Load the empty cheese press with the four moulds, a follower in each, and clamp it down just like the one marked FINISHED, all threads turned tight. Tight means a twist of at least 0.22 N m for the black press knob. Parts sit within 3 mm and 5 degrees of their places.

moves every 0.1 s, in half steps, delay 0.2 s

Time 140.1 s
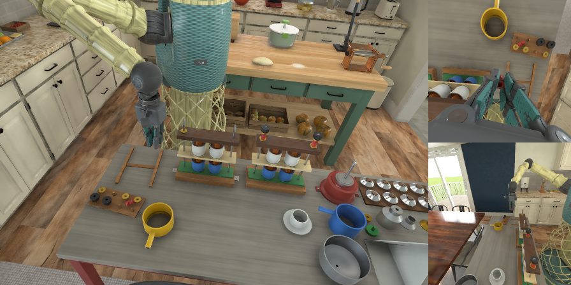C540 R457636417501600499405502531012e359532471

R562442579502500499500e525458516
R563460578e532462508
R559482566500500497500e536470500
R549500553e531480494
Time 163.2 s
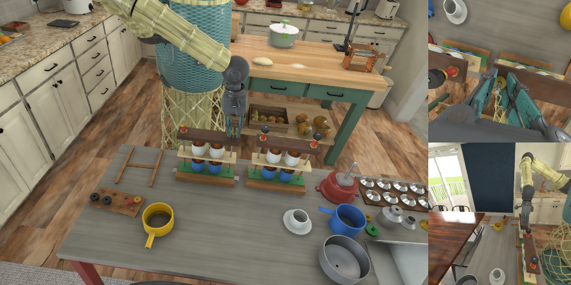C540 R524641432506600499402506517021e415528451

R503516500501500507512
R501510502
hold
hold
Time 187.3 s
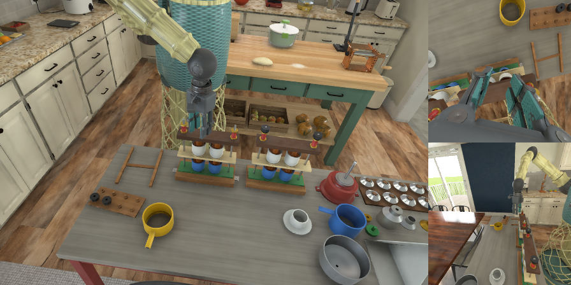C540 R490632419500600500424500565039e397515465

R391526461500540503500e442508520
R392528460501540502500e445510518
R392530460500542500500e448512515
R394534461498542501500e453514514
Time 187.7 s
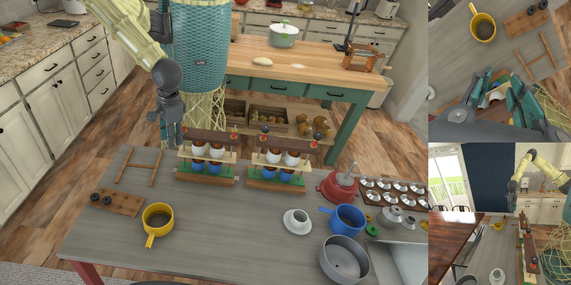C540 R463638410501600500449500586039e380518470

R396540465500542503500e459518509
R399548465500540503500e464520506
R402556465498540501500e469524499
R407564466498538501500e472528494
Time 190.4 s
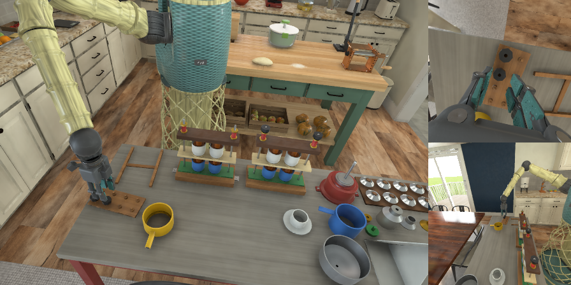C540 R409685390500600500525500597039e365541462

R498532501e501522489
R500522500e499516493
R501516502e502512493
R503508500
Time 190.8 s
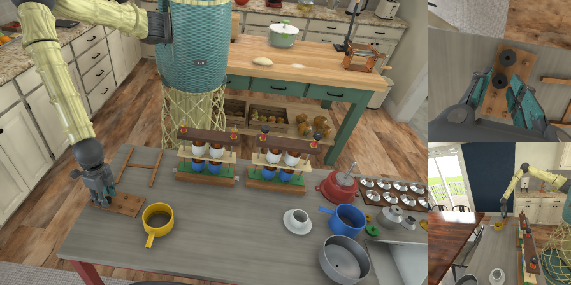C540 R409694390500600500525500597039e367547458

hold
R500498500
R498498501500500500483
hold
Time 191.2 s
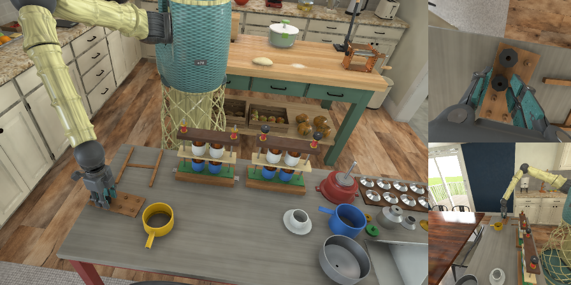C540 R409695390500600500525500597039e367548457

R501500502
hold
hold
R503500500500500500493
hold
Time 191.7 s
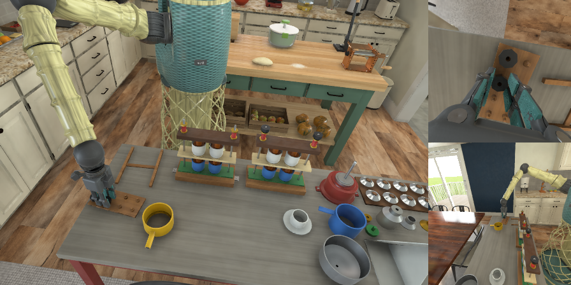C540 R409695390500600500525500597029e367548457

hold
R500500500
R500498500
R500486500
R501468502498496501500
R507438505498478501500
R515414513500458500500e467464539
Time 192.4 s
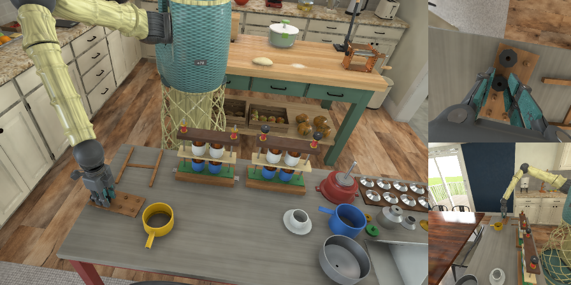C540 R409693390500600500524500597029e367545458

R528400523500438500500e460464546
R541400534500424500500e463464547
R553408542501416502500e471470541
R560416547503412500500
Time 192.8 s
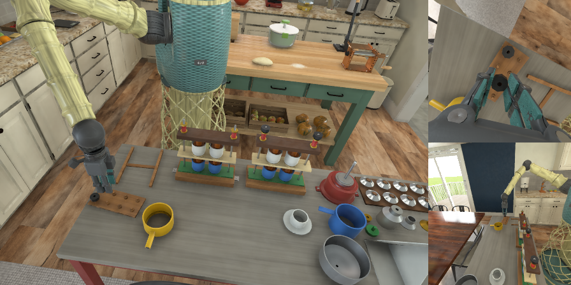C540 R414673394500600499482501598029e359537468

R559428550503412500500
R559434550502412499500
R561440552500412500500e484492518
R562444550500412500500e487496513
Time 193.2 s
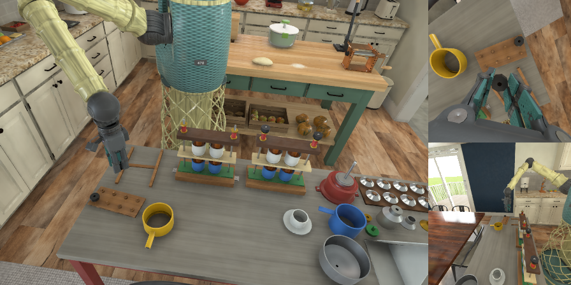C540 R427657405500600499426500567029e355532474

R562446553502412499500e493494511
R562444553503412500500e499492508
R562444553500414500500e499496506
R565444553500414500500e501494504
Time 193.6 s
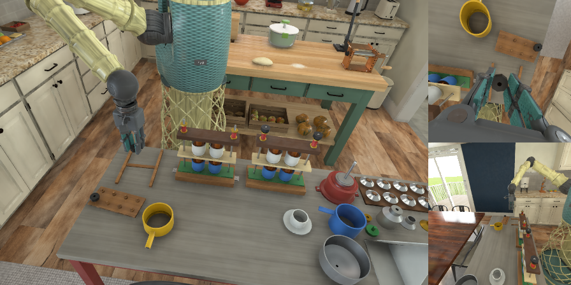C540 R438646414500600499401500516029e354531477

R567442557502412499500e508490501
R572444560503412500500e516488495
R580450560502418499500e525486490
R580458557502428499500e533486484
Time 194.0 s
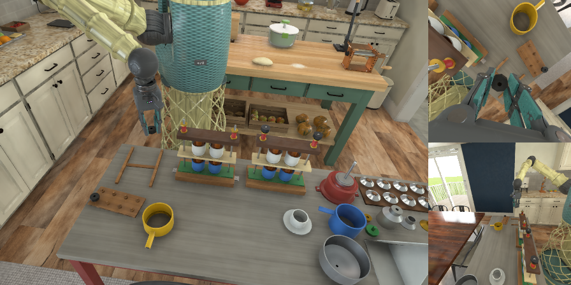C540 R454633428500600499416499446029e355528478

R570466547502444499500e535488483
R557476537502458499500e530490484
R540488525502474499500e521494488
R524494514502486499500e515498493
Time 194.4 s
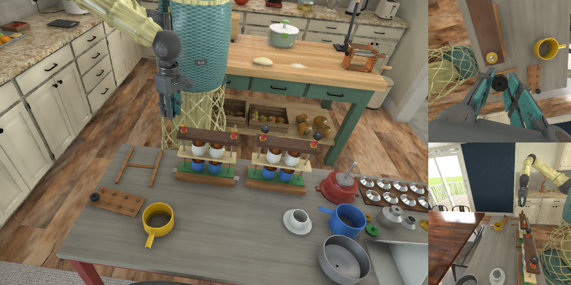C540 R468625438500600500447500415029e362525475

R511496507e506500498
R504498502500498500500e502500499
hold
hold
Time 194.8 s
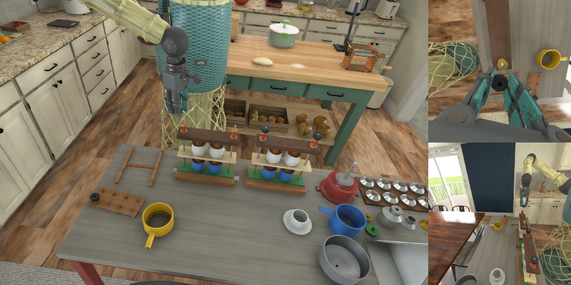C540 R472624440500600500453500412029e364524474

hold
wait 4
R510500497
R521502491500496500500
R529506488500494500500
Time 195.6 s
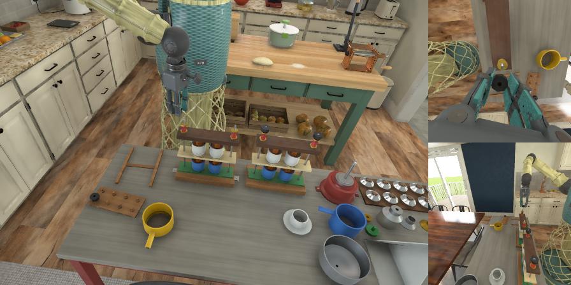C540 R472624440500600500453500412029e365524473

R529510485
R518514491499498498500
R506514498
R498514501
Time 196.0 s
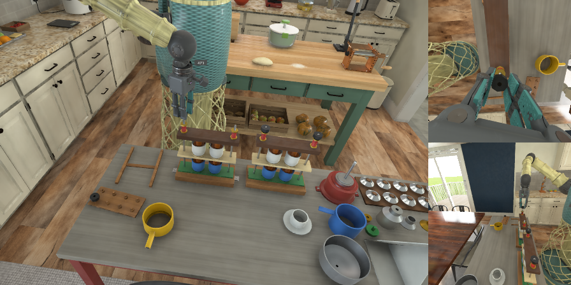C540 R477626437500600500456500410029e371524470

R498514501
R501516502
R503516500
R501514502
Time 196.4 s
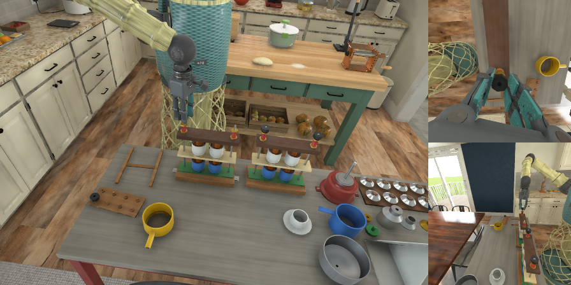C540 R477630437501600500456500410029e371525469

R500512500
hold
hold
R501502502500544500500e511486504
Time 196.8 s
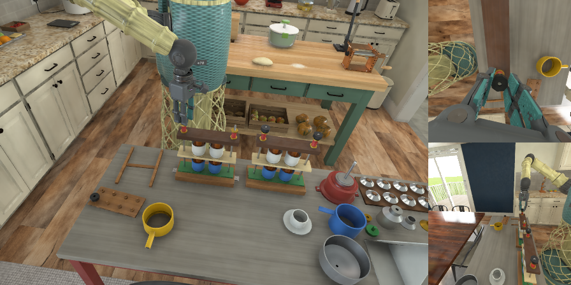C540 R477632437500600500456500410029e372526468

R501502502501590502500
R501504502501610502500
R501504502500612500500e534454521
R501502502500614500500
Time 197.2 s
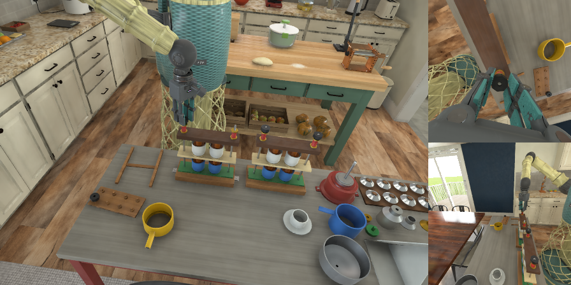C540 R477632437500600500417500445029e376519470

R501502502503614500500
R501502502501616502500e549446527
R501502502501616502500
R500502503500614500500
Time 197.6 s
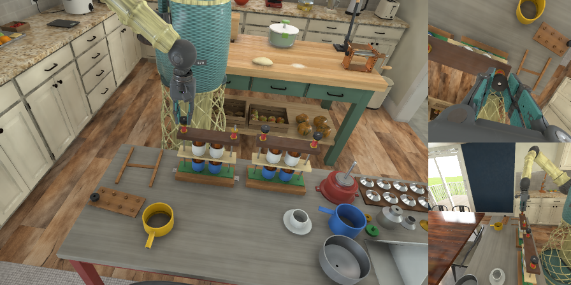C540 R477632437500600500403500526029e384509476

R500502503501614502504
R502502503501614502500
R502500503501614502500
R502500503502614503500
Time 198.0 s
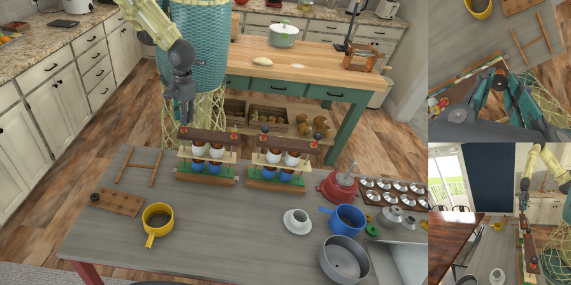C540 R477632437501600500455500589029e398496484

R501500504502614503500
R501500504502614503500e595460543
R501500504501614502500
R501500504501614502500
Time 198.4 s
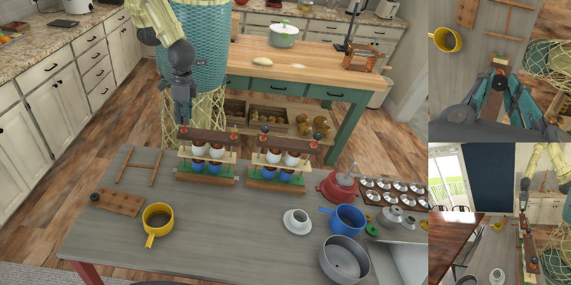C540 R477632437501600500537500593029e417486493

R502500503502614503500
R502500503502614503500
R502500503501614502500
R502500503501614502500
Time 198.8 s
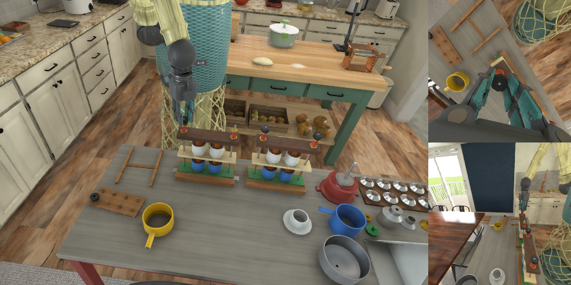C540 R477632437501600500590500543029e433482500

R502500503501614502500e594500536
R502502503501614502500
R502502503501614502500
R502502503501606502500
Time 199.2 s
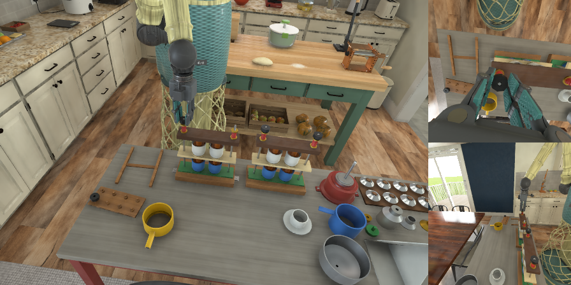C540 R477632437501600499587499451029e457481510

R502502503501596502500e559512520
R502502503501592502500e526508507
R501502502503590500500e511504501
R501502502503590500500e503502498
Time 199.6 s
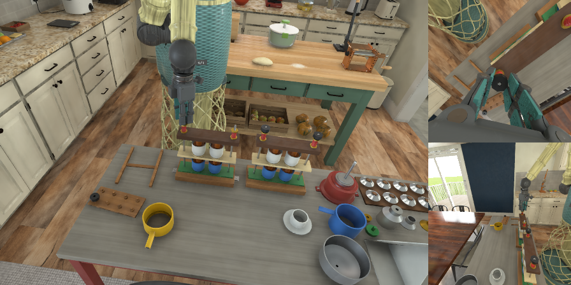C540 R477632437500600499531499405029e470483515

R501502502503590500500e496500495
R501502502503592500500e500502497
R501502502502592499500e496500495
R501502502502590499500e493500495
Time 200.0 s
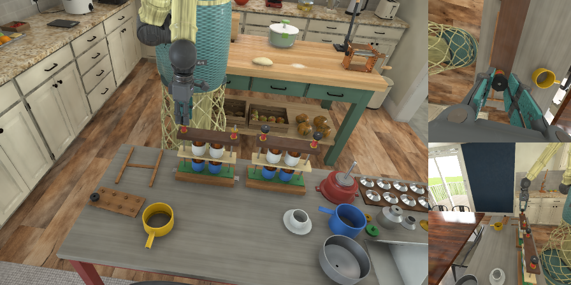C540 R477632437500600499465499407029e471483515

R501502502502586499500e498500497
R501502502502558499500e502502499
hold
hold
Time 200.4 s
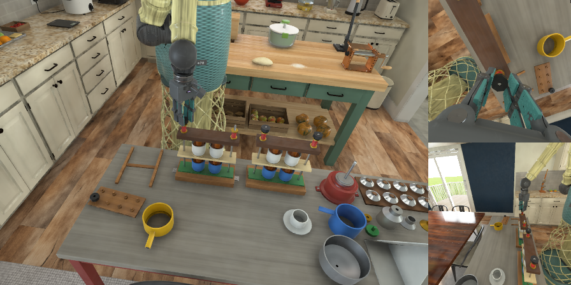C540 R477632437500600499419499441029e472483515

hold
R501500502503500500511
hold
hold
hold
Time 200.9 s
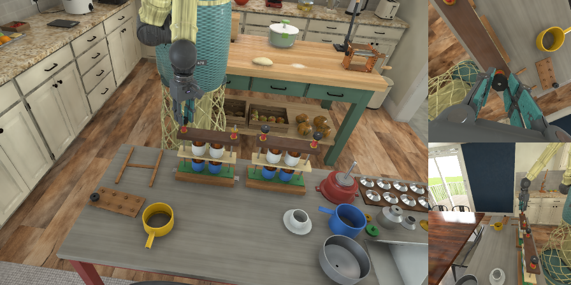C540 R477632437500600500418499443030e472484515

R498500501499478498500e471492489
R501500502499434498500
R500500500500400500500
R498500501500388500500e404490461
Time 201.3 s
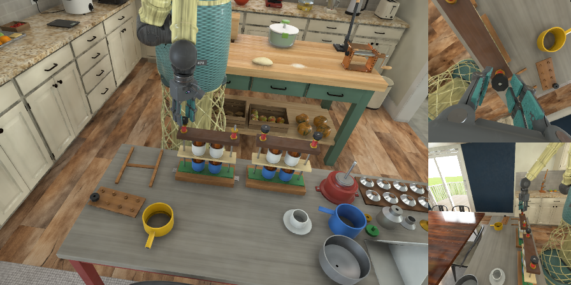C540 R477632437500600500421500438040e470483514

R500500500502388499500
R500500500500388497500
R500500500499388498500e405506463
R501498502500388500500
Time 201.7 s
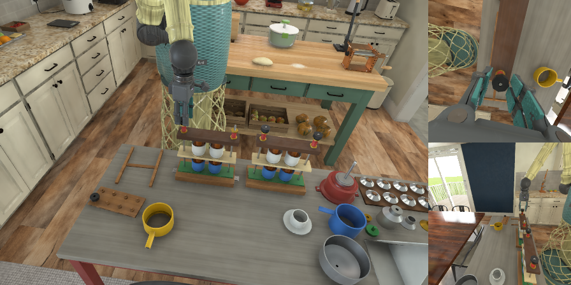C540 R477632437500600500488500401040e451481507

R501498502500388500500
R502500499500388500500e405520457
R500500500500388500500
R500500500500388500500
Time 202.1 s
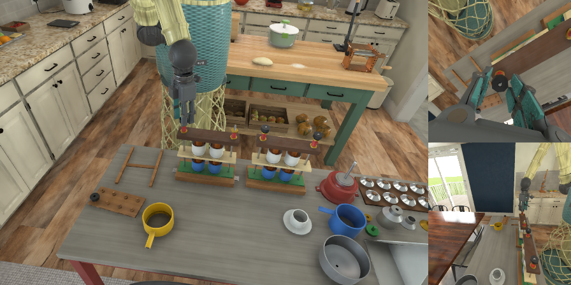C540 R477632437500600500574500432040e426484497

R500500500499388498500e406540454
R501500502502388499500
R500500500502388499500
R500500500500388500500e420554459
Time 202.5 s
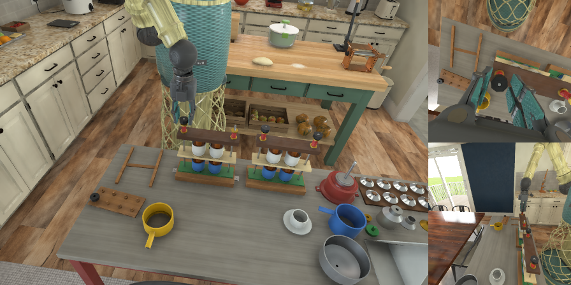C540 R477632437500600500600500499040e411489490

R501500502499388498500
R501498502499388498500
R500500500500388500500e438558462
R500502500500388500500
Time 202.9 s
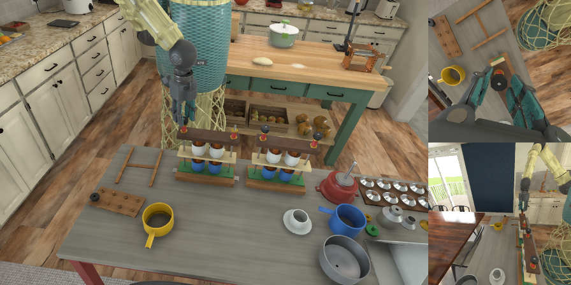C540 R477632437500600500559500580040e390503479

R502502499500388500500e447558468
R501500502500388500500
R501498502500388500500e458554472
R501498502499388498500
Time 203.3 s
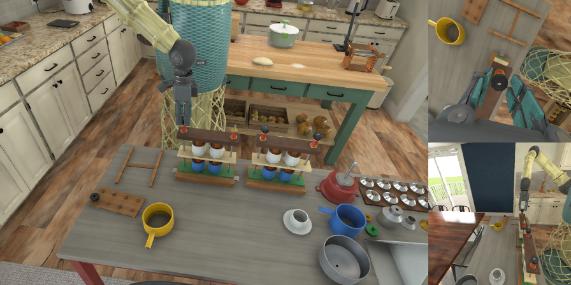C540 R477632437500600500480500598040e379515472

R500502500499388498500e466550479
R500502500500390500500
R502500499500392500500e475546481
R503498500500392500500
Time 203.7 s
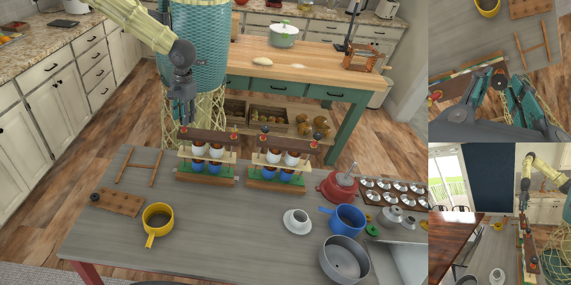C540 R477632437500600500414500551040e372526468

R501500502500392500500e479542483
R500500500500394500500
R500502500500404500500
R501500502500440500500e489522493
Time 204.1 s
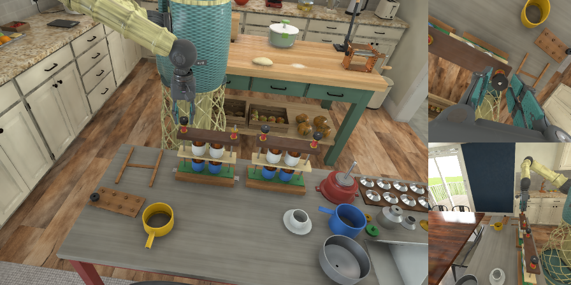C540 R477632437500600500403500474040e367534464

hold
hold
hold
R502500499500500500482
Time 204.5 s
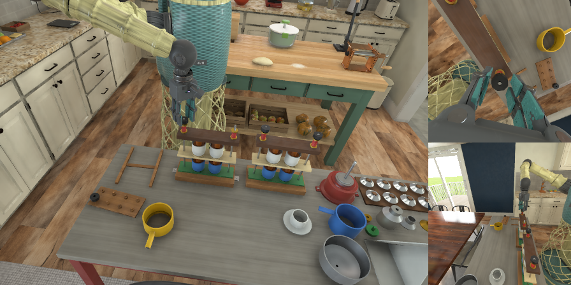C540 R477632437500600500419500441040e366537463

hold
R501500502
hold
R501500502500510500500
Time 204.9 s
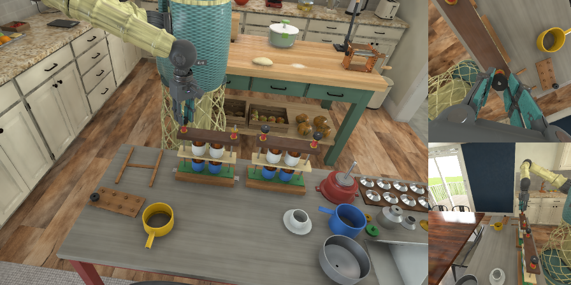C540 R477632437500600500419500441029e366537463

R501500502500550500500
R501500502500588500504e511472511
R501500502500604500500
R501500502500608500500e518464514
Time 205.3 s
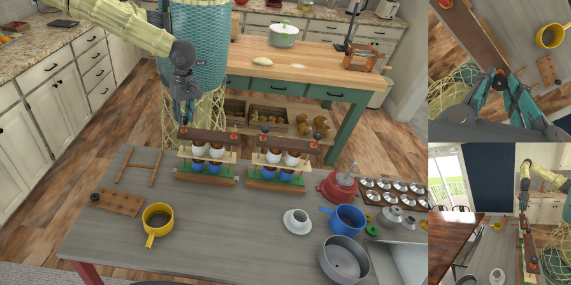C540 R477632437500600500407500463029e367534465

R501500502500608500500
R501500502500608500500
R501500502500608500500e526458517
R501500502503612500500
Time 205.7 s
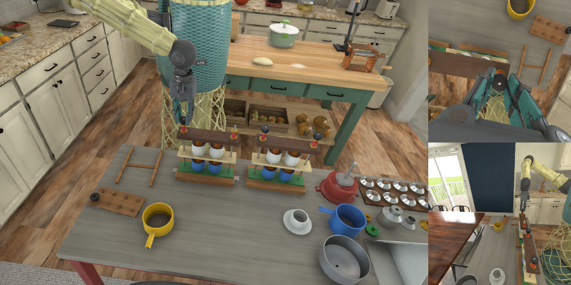C540 R477632437500600500408500540029e372525468

R501500502503612500500e533452520
R501500502501614502500e538448523
R501500502501614502500
R501500502501612502500e551446529
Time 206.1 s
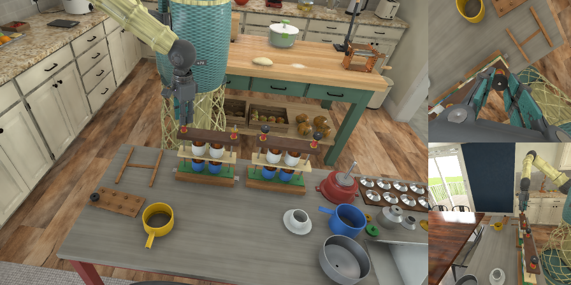C540 R477632437501600500467500595029e379515472

R501500502501612502500
R501500502501614502500e562444530
R502502503501614502500
R502502503501612502500
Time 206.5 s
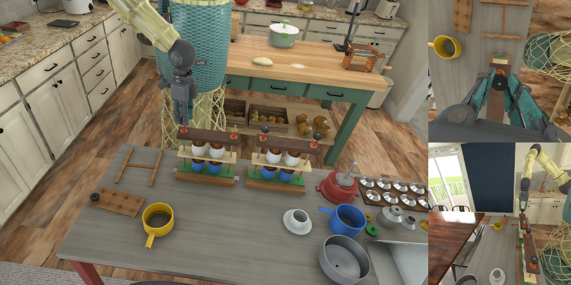C540 R477632437501600500549500587029e390503479

R502502503501612502500e579448540
R502502503501612502500
R502502503501614502500
R502502503501614502500e593460541
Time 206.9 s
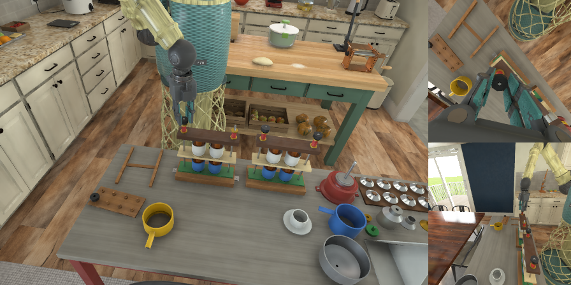C540 R477632437501600499598499522029e406492488

R502502503502612503500
R502502503502612503500
R502502503501612502500e599476542
R502502503501612502500
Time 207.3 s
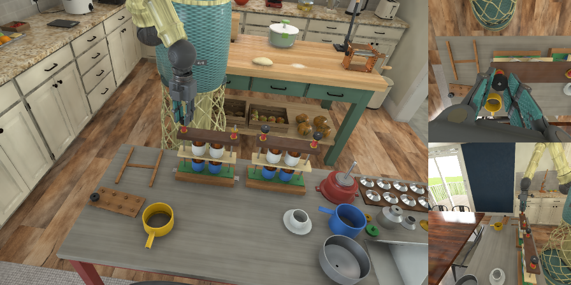C540 R477632437501600500582499442029e425484497

R502502503501614502500
R502502503502614503500e600492536
R502502503502612503500
R502502503502612503500
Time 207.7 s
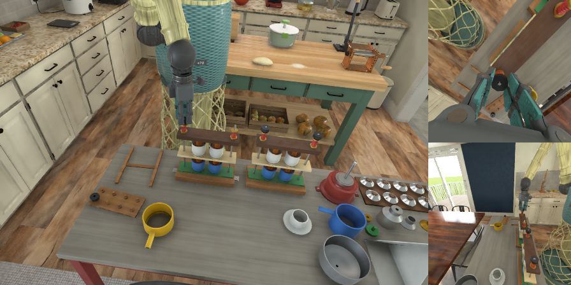C540 R477632437501600499511499401029e445481505

R501502504501612502500e598508535
R501502504501610502500
R502502503501574502500
R502502503501530502500
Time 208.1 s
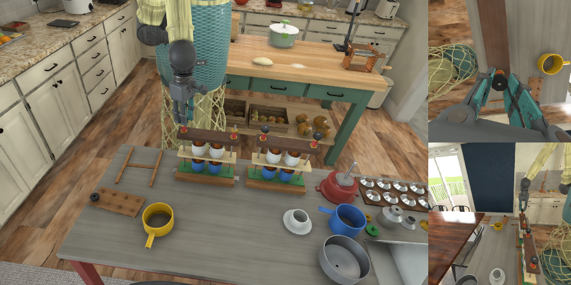C540 R477632437501600499434500425029e465482513

hold
hold
R501502504501498502511
hold
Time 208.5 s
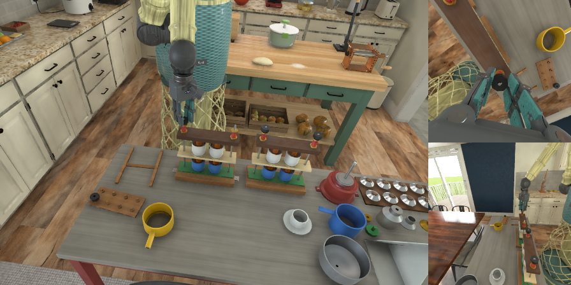C540 R477632437501600499418500443029e469483514

R501502502
hold
R500500500500482500500
R501500502500440500500e444492480
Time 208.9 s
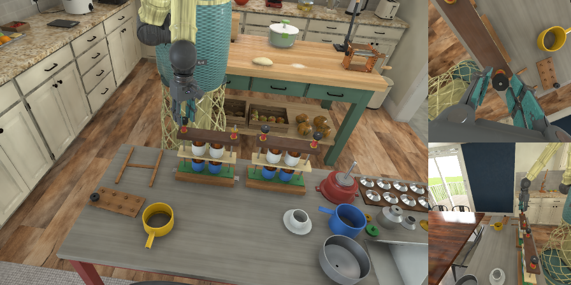C540 R477632437500600500418500442040e469483514

R501500502500404500500
R497500500502390499500
R499500498500388497500e402496460
R502498499499386498500
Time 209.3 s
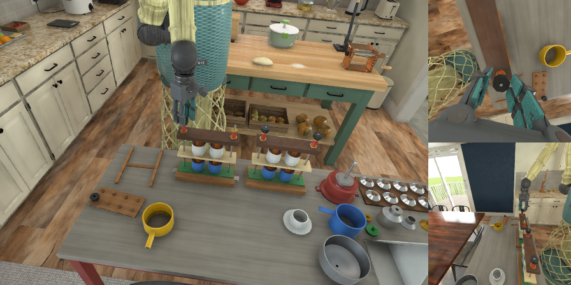C540 R477632437500600500456500410040e455481509

R501498502500388500500e405506460
R501500502500388500500
R500500500499388498500
R500500500500388500500e404522458
